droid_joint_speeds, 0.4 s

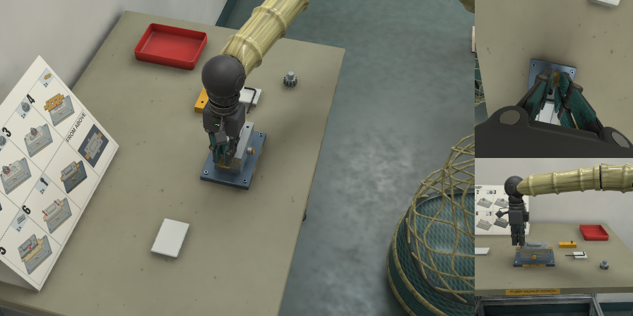R joints 113 2 63 61 123 80 -13, 883 140 98, 0 0 -100, 90 -44 0, 14. Torso joints 505. Camera 931 1039 1132, -5 -65 -76, -100 8 0

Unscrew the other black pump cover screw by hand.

[0.09, -0.05, -0.23, -0.04, 0.21, -0.09, 1.35, 1.00, -0.001]
